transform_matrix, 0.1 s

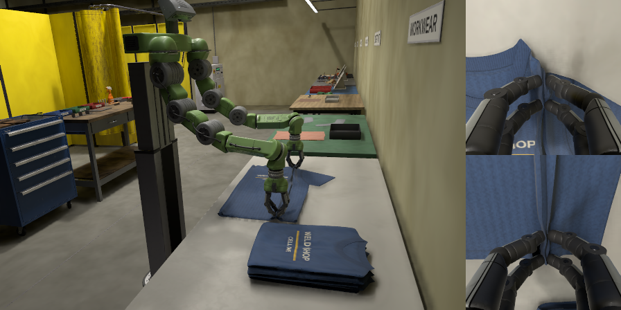R 581 -342 832, 0 0 -100, 100 0 0, 1, tips 18 -4 147, 18 13 147, -18 12 147, -18 -6 147. L 582 260 830, 0 0 -100, 100 -1 0, 2, tips 18 10 147, 18 -9 147, -18 -7 146, -18 10 147. Base. Camera 805 -1618 1448, -28 92 -28, 96 28 -5
right matrix: -0.002 1.000 0.003 0.581 1.000 0.002 0.003 -0.342 0.003 0.003 -1.000 0.832; gripper: 0.001; thumb: 0.018 -0.004 0.147; index: 0.018 0.013 0.147; middle: -0.018 0.012 0.147; ring: -0.018 -0.006 0.147
left matrix: 0.006 1.000 -0.002 0.582 1.000 -0.006 0.003 0.260 0.003 -0.002 -1.000 0.830; gripper: 0.002; thumb: 0.018 0.010 0.147; index: 0.018 -0.009 0.147; middle: -0.018 -0.007 0.146; ring: -0.018 0.010 0.147
base: 0.000 0.000 0.000

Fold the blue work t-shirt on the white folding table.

right matrix: -0.002 1.000 0.001 0.574 1.000 0.002 0.003 -0.344 0.003 0.001 -1.000 0.843; gripper: 0.000; thumb: 0.018 0.022 0.130; index: 0.018 -0.024 0.125; middle: -0.018 -0.026 0.124; ring: -0.018 0.028 0.124
left matrix: 0.007 1.000 -0.005 0.574 1.000 -0.007 0.003 0.260 0.003 -0.005 -1.000 0.842; gripper: 0.000; thumb: 0.018 -0.016 0.132; index: 0.018 0.027 0.124; middle: -0.018 0.027 0.123; ring: -0.018 -0.026 0.124
